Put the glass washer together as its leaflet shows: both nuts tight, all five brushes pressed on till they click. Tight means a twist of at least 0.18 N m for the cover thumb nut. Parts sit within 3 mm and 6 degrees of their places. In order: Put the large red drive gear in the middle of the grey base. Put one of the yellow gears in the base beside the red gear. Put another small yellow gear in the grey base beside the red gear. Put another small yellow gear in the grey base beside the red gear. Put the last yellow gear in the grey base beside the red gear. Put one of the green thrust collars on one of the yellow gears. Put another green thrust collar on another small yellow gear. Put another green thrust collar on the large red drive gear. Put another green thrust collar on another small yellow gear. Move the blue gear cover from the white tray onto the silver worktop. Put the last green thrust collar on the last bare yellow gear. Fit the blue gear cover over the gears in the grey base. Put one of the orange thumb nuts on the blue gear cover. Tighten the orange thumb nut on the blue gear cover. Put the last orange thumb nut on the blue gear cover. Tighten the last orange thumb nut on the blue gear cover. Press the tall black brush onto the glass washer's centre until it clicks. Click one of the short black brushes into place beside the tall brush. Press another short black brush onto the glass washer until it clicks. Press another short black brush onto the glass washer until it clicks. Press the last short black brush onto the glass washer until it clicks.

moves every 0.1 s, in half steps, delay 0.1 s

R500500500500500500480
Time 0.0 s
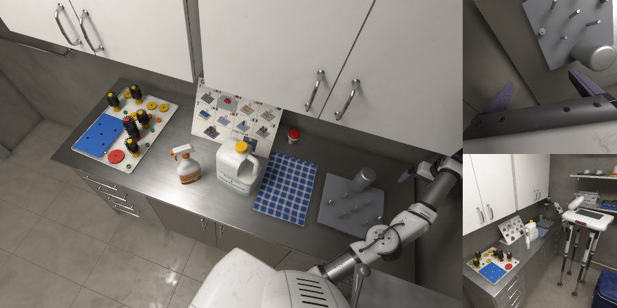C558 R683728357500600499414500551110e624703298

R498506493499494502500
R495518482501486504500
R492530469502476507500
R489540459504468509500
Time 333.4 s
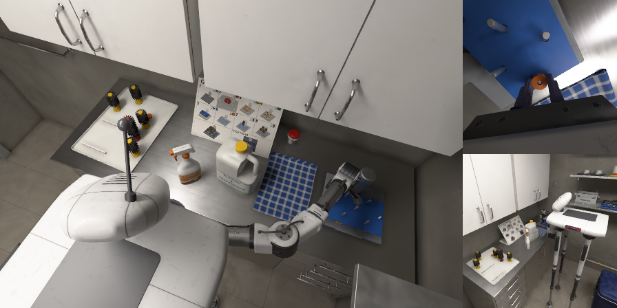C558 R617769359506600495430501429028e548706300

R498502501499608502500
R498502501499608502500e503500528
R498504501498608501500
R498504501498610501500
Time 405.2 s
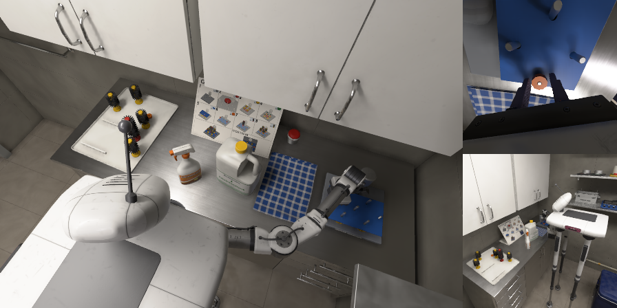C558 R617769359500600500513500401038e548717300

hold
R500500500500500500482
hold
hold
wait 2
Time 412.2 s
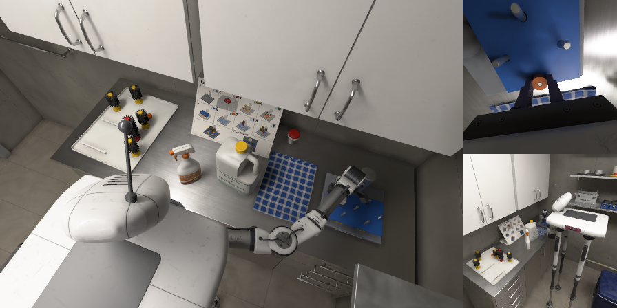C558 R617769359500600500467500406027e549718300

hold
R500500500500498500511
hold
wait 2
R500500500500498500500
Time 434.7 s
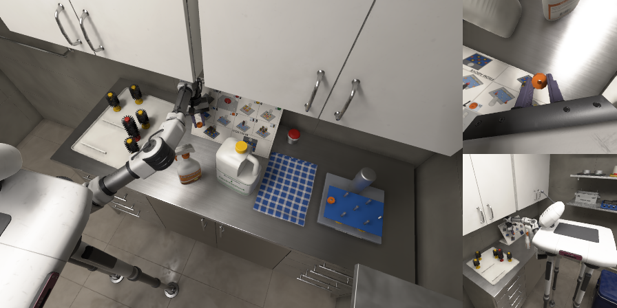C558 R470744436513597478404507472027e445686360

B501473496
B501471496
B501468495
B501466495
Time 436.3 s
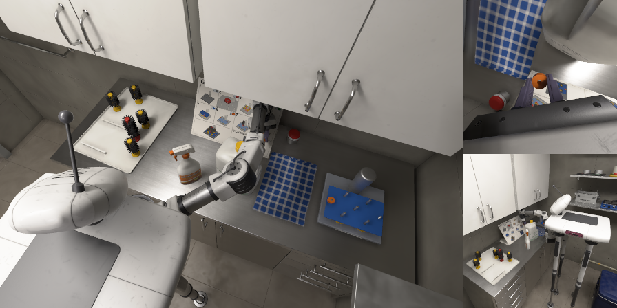C558 R543744416512597477403507478027e512686342

B502452494
B502453493
B501454493
B501455494
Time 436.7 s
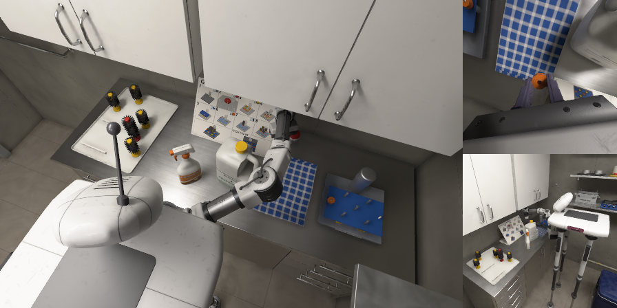C558 R562744410511597477402507480027e533686336

B501456494
B501458494
B501460494
B502463495
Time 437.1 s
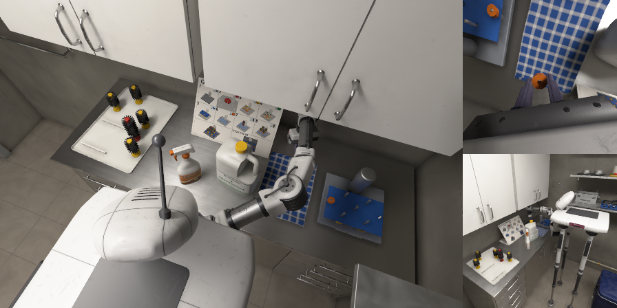C558 R585744402511597477402507482027e552686329

B502465495
B501467496
B500470496
B500473496
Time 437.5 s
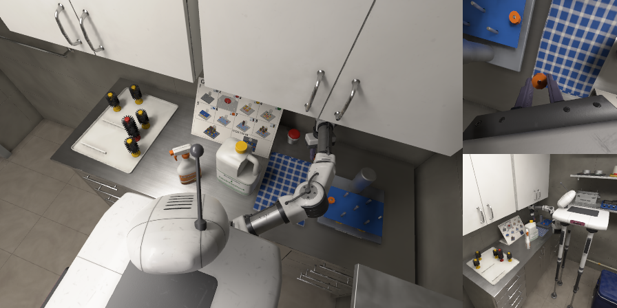C558 R600744397511597477402507483027e567686324

B501476496
B501479497
B501482498
B501485498
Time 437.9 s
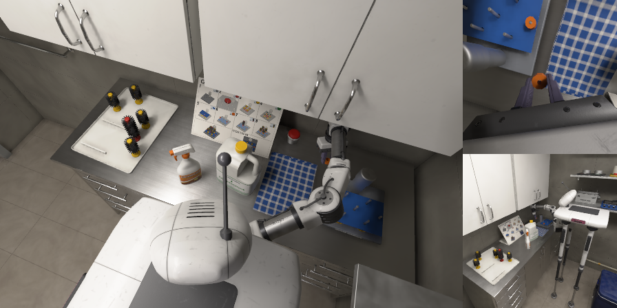C558 R611744393510597477401507484027e578686320

B500489498
B500493499
B500496500
hold
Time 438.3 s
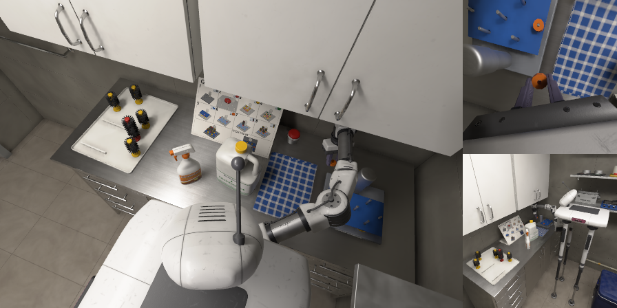C558 R616744391510597477401507485027e583686318

hold
hold
R501500496
R512504479502498501500
R527510456501496502500
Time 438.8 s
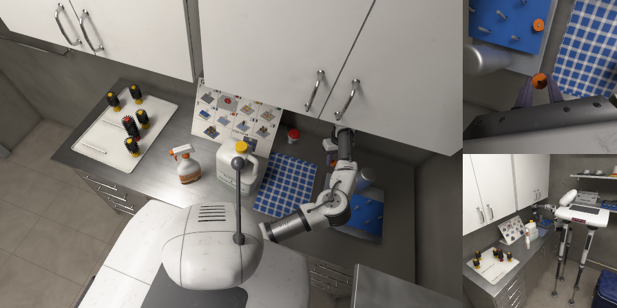C558 R616744391510597477401507484027e583686318

R543514429503494503500
R553518415505492505500e516500419
R561520409505490505500e513502416
R565520410505490505500e511508424
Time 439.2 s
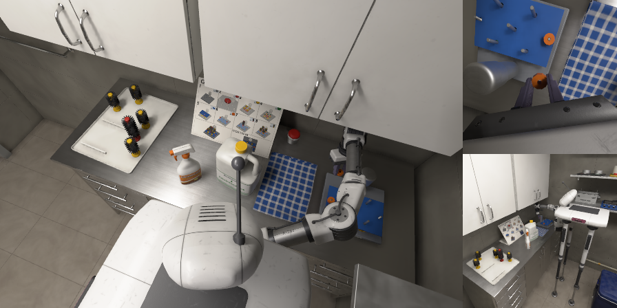C558 R622746381510597479402506481027e586687306

R568520413505490504500e511516432
R575520419505490504500e507518444
R579520425505490504500e507522458
R586522431505490504500e509528474
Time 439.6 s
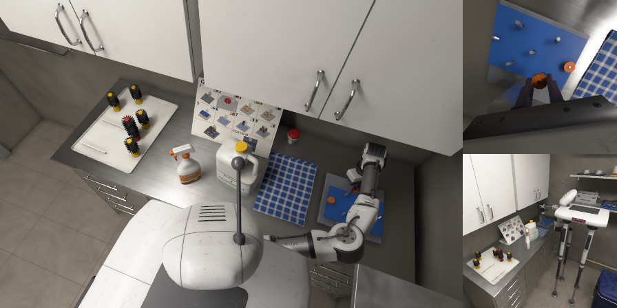C558 R637751361507598483404503474027e588689292

R590522438503490503500e511534491
R593522443503492503500e512540508
R586522451503492503500e511540520
R576526459503494503500e508538529
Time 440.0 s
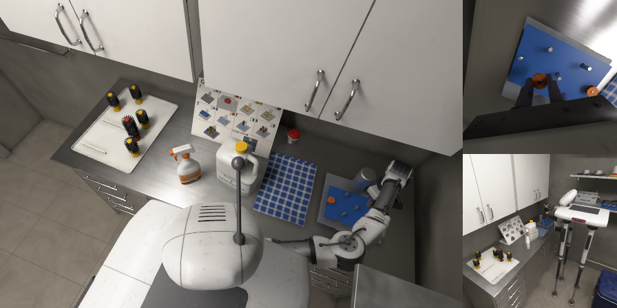C558 R655755348505599487406501467027e590696290

R549534474502494501500
R524538488
R507526498
hold
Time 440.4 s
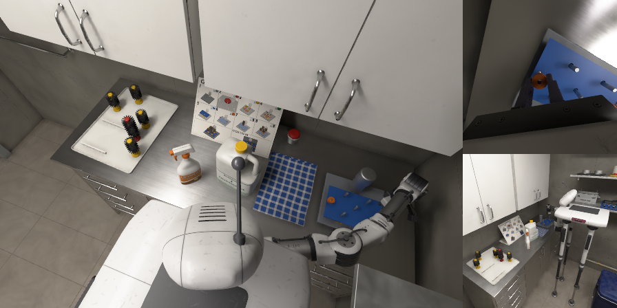C558 R666761342504599489407500464027e592703294

hold
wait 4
R500502500
R500506500
R500512500502500501500
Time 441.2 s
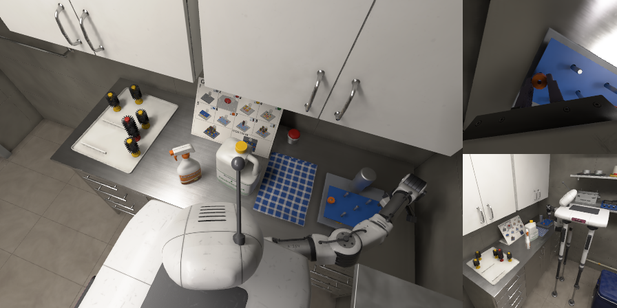C558 R667763342505599489407500464027e592703294

R500512500
R500512500
R500510500
R500510500
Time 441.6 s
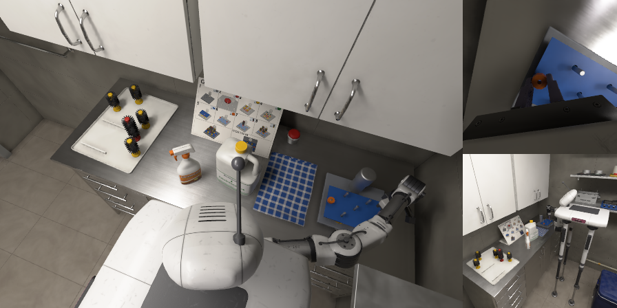C558 R667765342504599489407500464027e592705293

R500514500
R500514500
R500512500
R500510500
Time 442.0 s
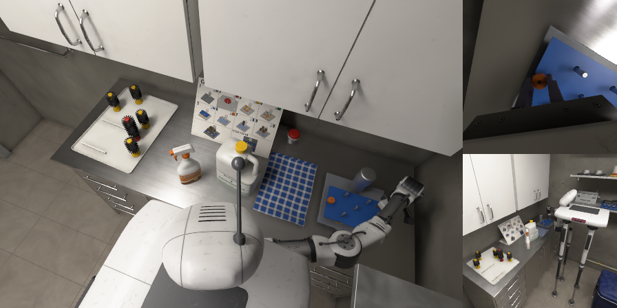C558 R667767342504599489407500464027e593706293

R499510502
R499512502
hold
R499514502
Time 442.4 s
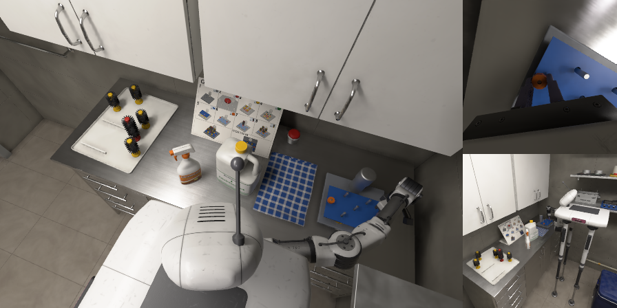C558 R667768342505599489407500464027e593706293

R500502500
hold
hold
R499502502
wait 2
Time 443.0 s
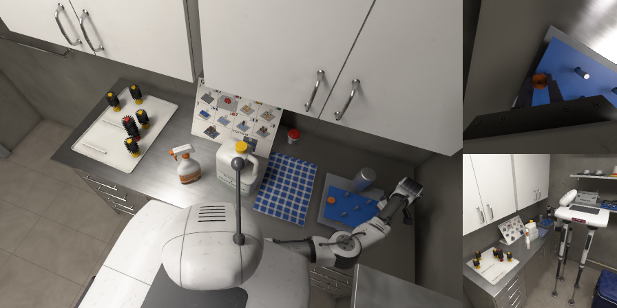C558 R667768342505599489407500464027e593707293

R499502502500542500504
R499502502499584502500
R499502502498606501500e498512543
R499502502498608499500
R500502500498608499500
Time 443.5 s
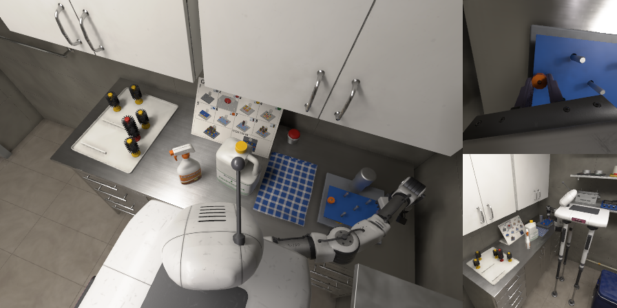C558 R667768342499599488400500508027e593708297

R500504500498608501500
R500504500498608501500e496510530
R500504500498610499500
R500504500498610499500
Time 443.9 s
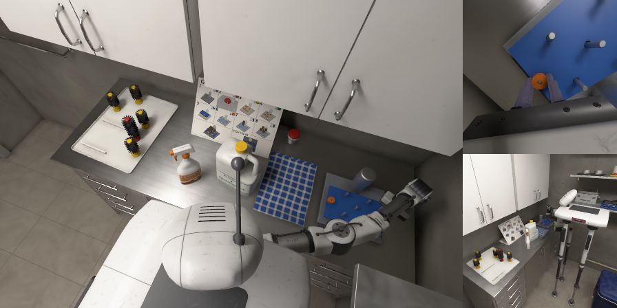C558 R667768342491599492433500574027e592711304

R500504500498608499500
R500502500498608499500
R500502500498608501500e500492471
R500502500498608501500
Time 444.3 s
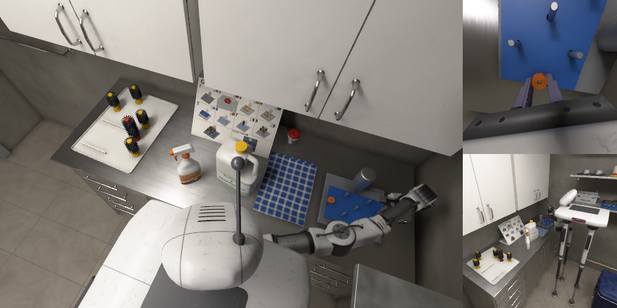C558 R667768342488599500502500600027e593711302

R500502500498608501500
R499502502498608499500e501482452
R499502502498608499500
R499502502498608501500
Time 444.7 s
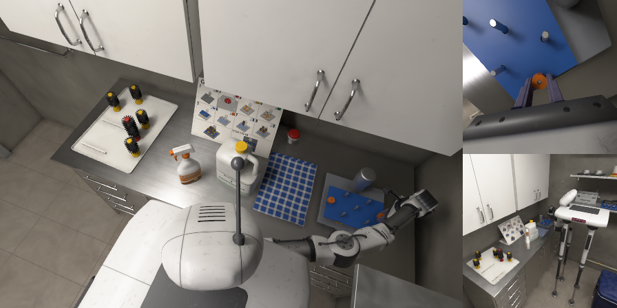C558 R667768342491599509570500571027e593709293

R499502502498608501500e493476465
R499500502498608501500
R499500502498600501500
R499500502498566501500
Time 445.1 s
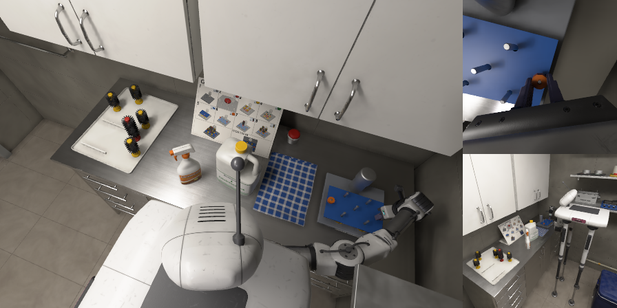C558 R667768342499599512600500504027e592704285

hold
R499500502500506500500
hold
hold
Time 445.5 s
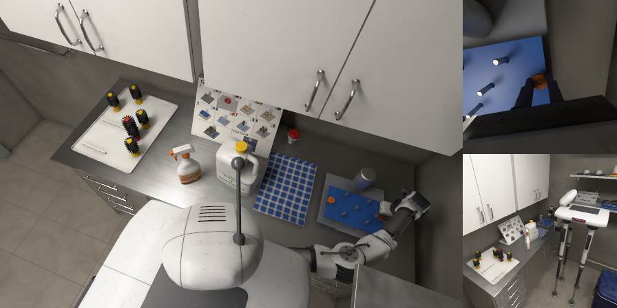C558 R667768342503599511597500475027e592702283

hold
R499500502500498500511
hold
hold
hold
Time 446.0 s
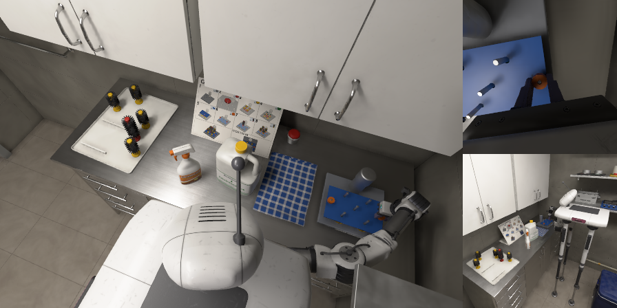C558 R667768342503599511597500474028e591702283

R502500499498500501500
R502498499493500502500
R500500500489500503500
R499500502489500503500
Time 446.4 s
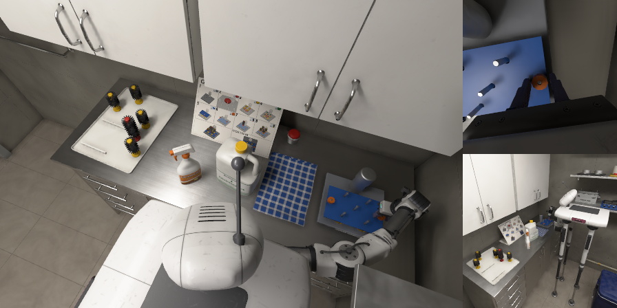C558 R667769342502600510597501475038e592703285

R499500502489500503500
R500498500489500501500
R500498500491476502500e498496522
R500498500496436501500
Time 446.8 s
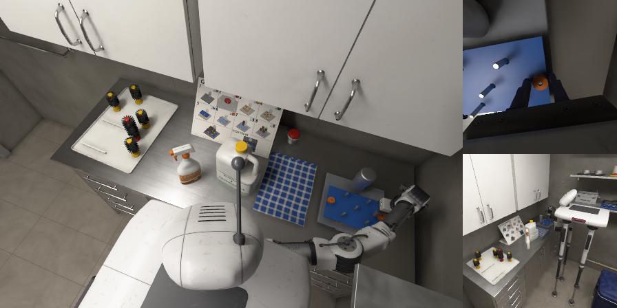C558 R667768342500600502597501475038e592703290

R500500500500404500500
R501502498502392501500
R501500498502388501500e501508496
R500500500502388501500
